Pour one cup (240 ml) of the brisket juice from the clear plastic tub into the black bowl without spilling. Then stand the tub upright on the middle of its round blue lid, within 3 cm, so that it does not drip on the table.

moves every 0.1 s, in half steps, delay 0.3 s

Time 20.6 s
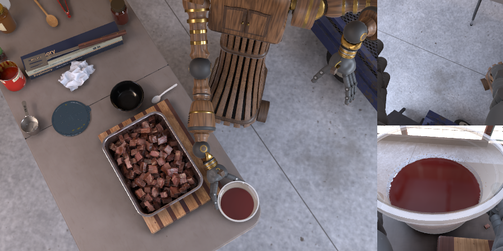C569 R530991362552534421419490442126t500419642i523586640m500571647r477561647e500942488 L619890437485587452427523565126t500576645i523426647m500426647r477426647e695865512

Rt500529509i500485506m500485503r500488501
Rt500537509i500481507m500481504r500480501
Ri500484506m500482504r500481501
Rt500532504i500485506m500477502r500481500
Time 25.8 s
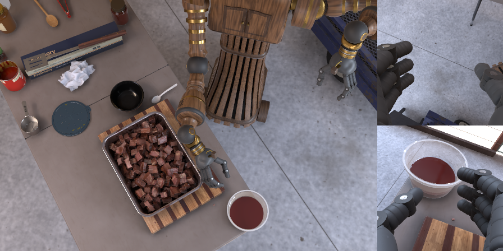C569 R518962374561542433439471426042t500469645i523529647m500529647r477529646e496951496 L619890437485587452427523564074t500552645i523461647m500461647r477461647e695864513

R425476550489472519500 Lt500489500
R425478550489472519500 Lt500494499i500505499m500505499r500505499
R423482551489472522500 Lt500498500i500501500m500501500r500501500
R421482555489472522500 Lt500497500i500501500m500501500r500501500
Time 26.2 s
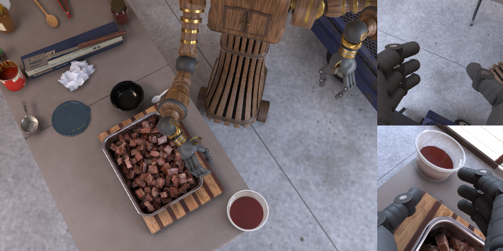C569 R503955384567547442461456419043t500469645i523530647m500530647r477530646e484952498 L619890437485587452427523564056t500541645i523468647m500468647r477468647e695865512

R421486558489472519500 Li500498500m500498500r500498500
R419490562489474519500
R420492566489474522500
R419496569491474520500
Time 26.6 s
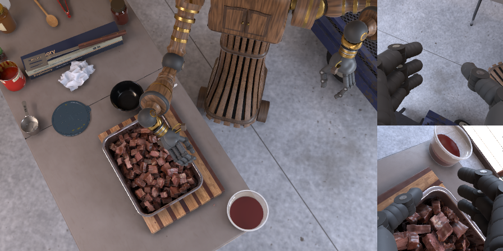C569 R486950396570553452486445418043t500469645i523530647m500530647r477530646e469950501 L619890437485587452427523564047t500536645i523470646m500470646r477470646e695865512

R421500571489474519500
R420504573489474519500
R423506574491476517500
R423508574492478516500
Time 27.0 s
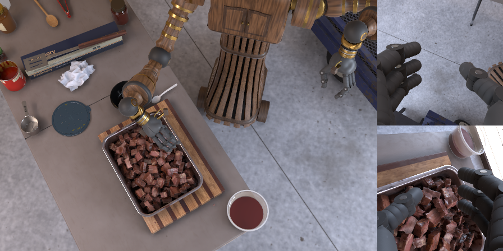C569 R468949411570561461511438422043t500469645i523530647m500530647r477530646e455948507 L619890437485587452427523564047t500534645i523469646m500469646r477469646e695865512

R424512575492478516500
R427512578492478516500
R429514577491478515500
R428514580491478515500
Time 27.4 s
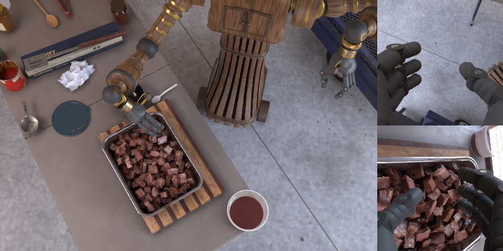C569 R451951427567567469533435431043t500469645i523530647m500530647r477530646e441947518 L619890437485587452427523564047t500533645i523469646m500469646r477469646e695865512

R429516577492480516500
R430518573492480516500
R430522573492478516500
R429522577491480515500
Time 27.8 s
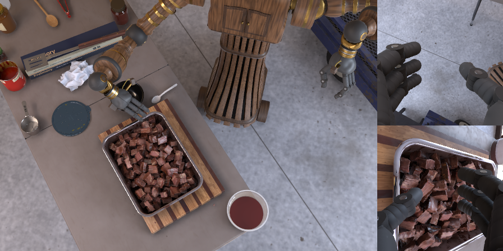C569 R433954448562574475553436444043t500469645i523530647m500530647r477530646e427942537 L619890437485587452427523564047t500533645i523469646m500469646r477469646e695866511

R430524579491482515500
R430528579493482513500
R437536575494482512500
R445546566496486511500
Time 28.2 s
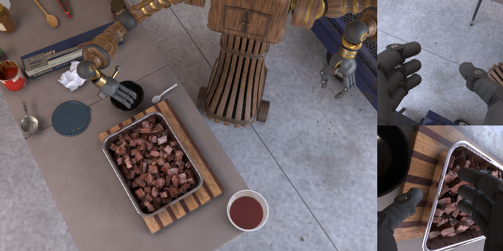C569 R419959462558579479567440456043t500469645i523530647m500530647r477530646e420936549 L619890437485587452427523564047t500533645i523469646m500469646r477469646e695866511

R458548554496490508500
R470542542497494505500
R478532530498496504500
R485522520
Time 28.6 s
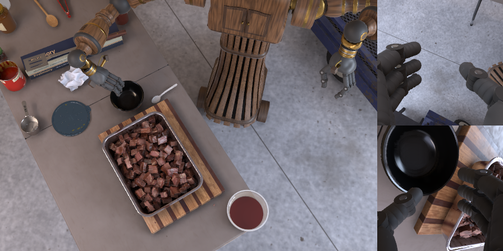C569 R405967478552583482577445468043t500469645i523530647m500530647r477530646e414927564 L619890437485587452427523564047t500533645i523469646m500469646r477469646e695865511

R493512511500498503500
hold
R500500500
hold
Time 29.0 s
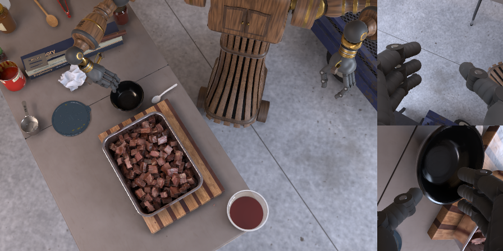C569 R400974485551584482580446472043t500469645i523530647m500530647r477530646e413924570 L619890437485587452427523564047t500533645i523469646m500469646r477469646e695865512

hold
hold
L501498504
L501498504
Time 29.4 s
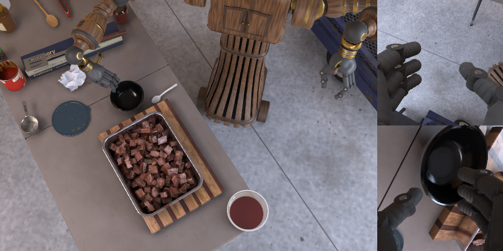C569 R399975485550585483580447472043t500469645i523530647m500530647r477530646e413924570 L619890437485587452427523564047t500533645i523469646m500469646r477469646e695865512

L498498501
hold
hold
hold
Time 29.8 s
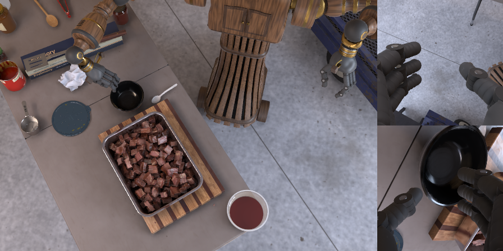C569 R400975486550585482580447472043t500469645i523530647m500530647r477530646e413924570 L620890438485587452427523564047t500533645i523469646m500469646r477469646e695866512

hold
hold
L498500501502500503500
L493502501503500508500
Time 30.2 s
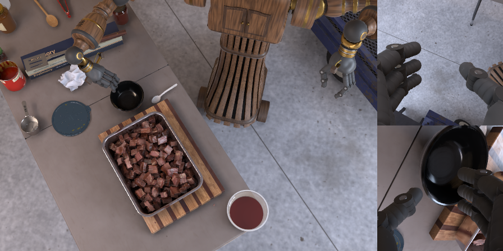C569 R399975486550585482580447472043t500469645i523530647m500530647r477530646e413924570 L619890437485587452427523564047t500533645i523469646m500469646r477469646e695865512

L484504500504502512500
L479504499507502515500
L474504500509502518500
L470502501510502523500
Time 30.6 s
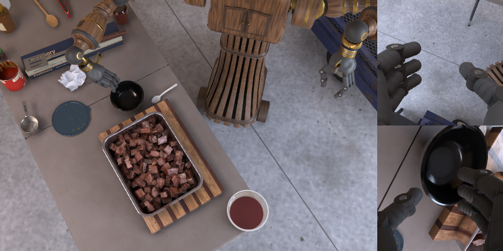C569 R399975486550585482580447472043t500469645i523530647m500530647r477530646e413924570 L618890437483587454426520565047t500533645i523469646m500469646r477469646e695867510

L463502499512504528500
R500498500 L459500500516504533500
L456496499519502536500
R503500498 L453492499521502539500e495570458
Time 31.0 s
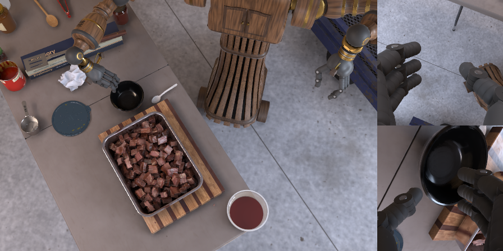C569 R399975486550585482580447472043t500469645i523530647m500530647r477530646e413924570 L612891437470587460426506567047t500533645i523469646m500469646r477469646e695871508

L451486496522502544500e491582451
L450482491525500547500e493546472
R500498500 L453476492527500550500e498512494
L455466492529500553500e500508500
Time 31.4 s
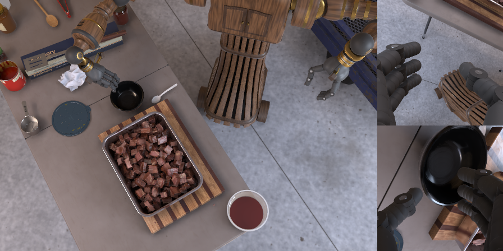C569 R400975486550585482580447472043t500469645i523530647m500530647r477530646e414924570 L602890438447580472430476567047t500533645i523469646m500469646r477469646e695881501

L463458491533498558500e500498500
L465452479537496560500e483576465
R499502498 L474450464541496562500e474610454
L484450451544496565500e470594462
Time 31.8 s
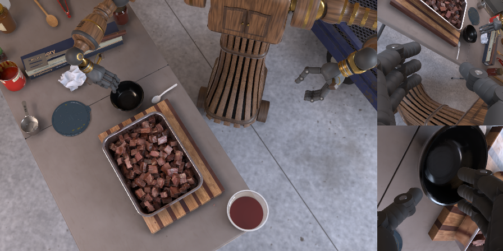C569 R400975485550585483580447473043t500469645i523530647m500530647r477530646e413924570 L591885436420559487446439558047t500533645i523469646m500469646r477469646e694887498

R500500497 L499454444548494567500
L514454440551494567500
L528460429553492567500
L542476415558492569500
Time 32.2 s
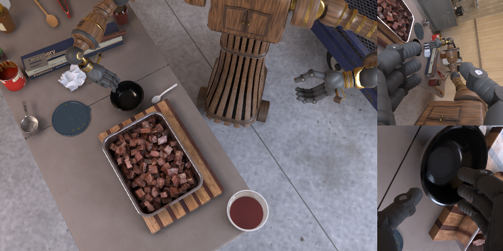C569 R400975485550585483580447472043t500469645i523530647m500530647r477530646e413924570 L585873429402519497481407532047t500533645i523469646m500469646r477469646e689903491

L556496400563492570500
L565518389566492570500
L573544386569492571500
L576570386570492569500
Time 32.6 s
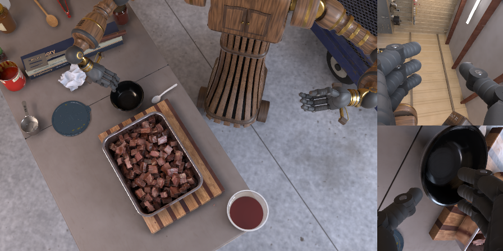C569 R399975486550585482580447472043t500469645i523530647m500530647r477530646e413924570 L591864414405470489531405491047t500533645i523469646m500469646r477469646e682920487

L574598388572494571500
L562618392570496569500
L540624402568496563500
L509606421565498556500
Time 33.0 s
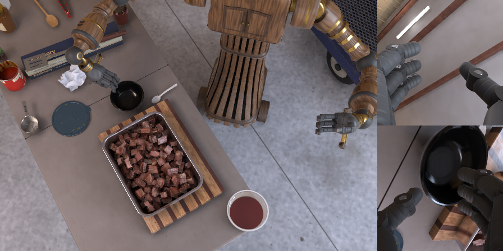C569 R400975486550585482580447472043t500469645i523530647m500530647r477530646e413924570 L607872388432439459573449454047t500533645i523469646m500469646r477469646e673936488

L477574442556502545500
L454538458545504534500
L444514468538504529500
L439504474536506525500
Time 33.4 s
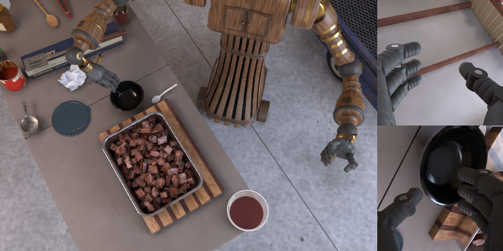C569 R400975486550585483580447472043t500469645i523530647m500530647r477530646e413924570 L617898365463444426583516446047t500533645i523469646m500469646r477469646e659951489

L435500483533508522500
L433498489532508521500
L434496494532508521500
L435500495532510518500
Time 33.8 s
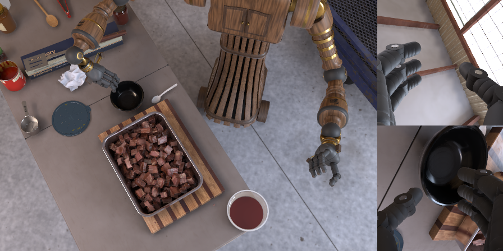C569 R399975486550585482580447472043t500469645i523530647m500530647r477530646e413924570 L605905357471462412572551453047t500533645i523469646m500469646r477469646e645958485

L440510492535510515500
L447524488537508511500
L455540482540508509500
L463560476543508506500
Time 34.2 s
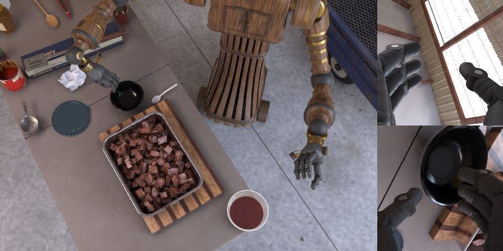C569 R399975486550585482580447472043t500469645i523530647m500530647r477530646e413924570 L590905355470479407560571464047t500533645i523469646m500469646r477469646e631960480

L470576475545508502500
L474588477547508501500
L479590481547508498500
L478586489546510497500
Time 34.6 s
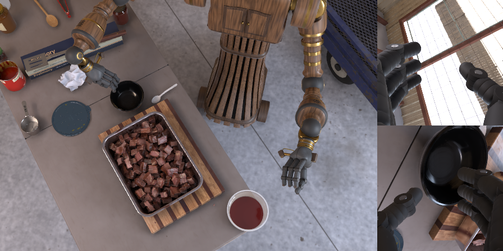C569 R399975486550585482580447472043t500469645i523530647m500530647r477530646e413924570 L580915351465505407553583485047t500533645i523469646m500469646r477469646e621958475

L479580499544510498500
L479574506540510499500
L480564511537510499500
L481556515534510498500
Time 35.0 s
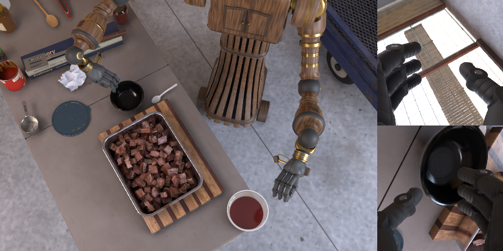C569 R400975486550585482580447472043t500469645i523530647m500530647r477530646e413924570 L573937347458540419554583514047t500533645i523469646m500469646r477469646e615954468

L481546518533510499500
L482542519530510499500
L483534521526510500500
L488528520523508500500
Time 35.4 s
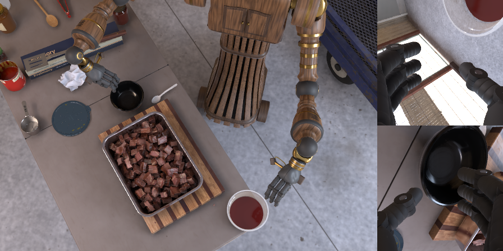C569 R399975486550585482580447472043t500469645i523530647m500530647r477530646e413924570 L569950350454559434556577530047t500533645i523469646m500469646r477469646e612951465

L489520519520506499500
L490518516517506499500
L493514513513506500500
L493508511508504501500
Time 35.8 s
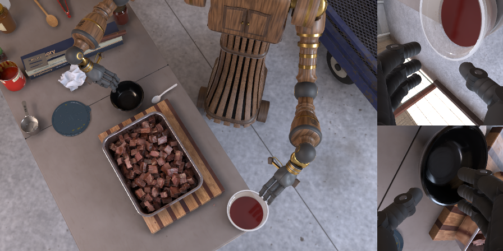C569 R399975486550585483580447472043t500469645i523530647m500530647r477530646e413924570 L566959355450571450559570541047t500533645i523469646m500469646r477469646e610948462

L496506508507502499500
hold
L498500501
hold
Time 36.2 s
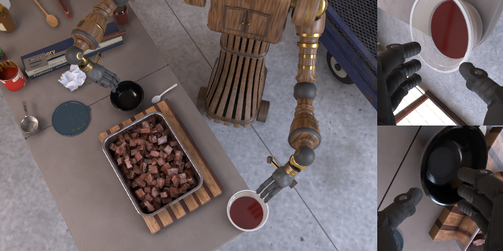C569 R399975486550585483580447472043t500469645i523530647m500530647r477530646e413924570 L564962358449576460561565545047t500533645i523469646m500469646r477469646e609946461

hold
hold
hold
hold
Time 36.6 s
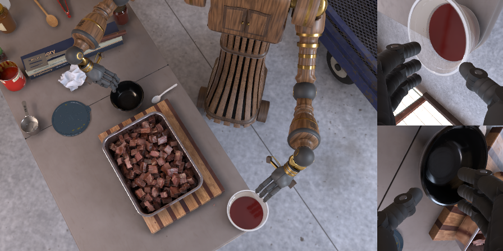C569 R399975486550585483580447472043t500469645i523530647m500530647r477530646e413924570 L563962358449577461561564546047t500533645i523469646m500469646r477469646e608946461

L502500499
L500500497
hold
hold
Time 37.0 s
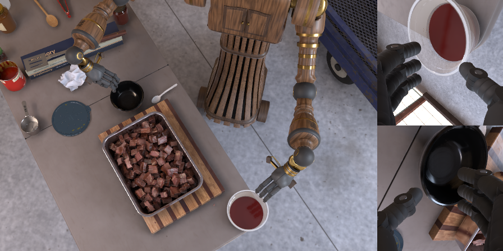C569 R400975486550585483580447472043t500469645i523530647m500530647r477530646e413924570 L563963358449577461561564546047t500533645i523469646m500469646r477469646e608946461

L501500502
R498506501 L500508500
R498518501 L502518499
R497534502 L500536497
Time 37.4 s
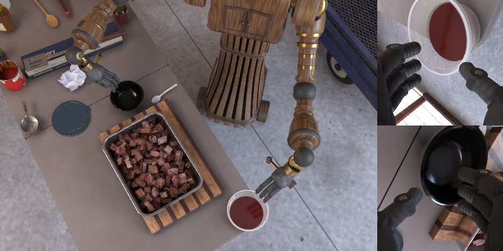C569 R399975486550585483580447472043t500469645i523530647m500530647r477530646e413924570 L563963358449577461561564546047t500533645i523469646m500469646r477469646e608946460

R497546502 L500552497500502500500
R500548503 L498558497
R503544500 L498558497
R504534499 L498554497
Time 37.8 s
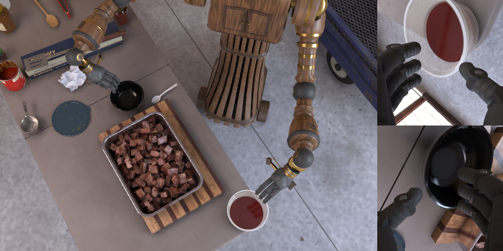C569 R399979486550585482580447472043t500469645i523530647m500530647r477530646e415926570 L564967358449577461561564546047t500533645i523469646m500469646r477469646e608947461

R504526499 L496548495
R504518499 L495540497
R503510500t500504500i500496500m500496500r500496500 L496530498t500496500i500504500m500504500r500504500
R501504502t500505500i500495500m500495500 L497520500t500495500
